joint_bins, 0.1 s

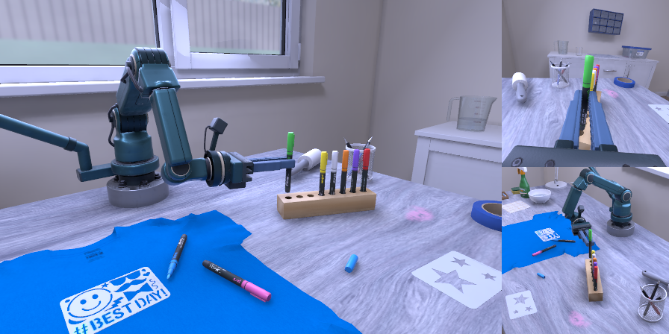R joints 4 54 100 97 83 27, 319 213 124, 22 97 -6, 97 -22 -1, 11. Camera 762 -229 310, -75 59 -30, 62 79 -1

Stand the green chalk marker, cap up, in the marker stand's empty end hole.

128 128 128 128 128 128 0
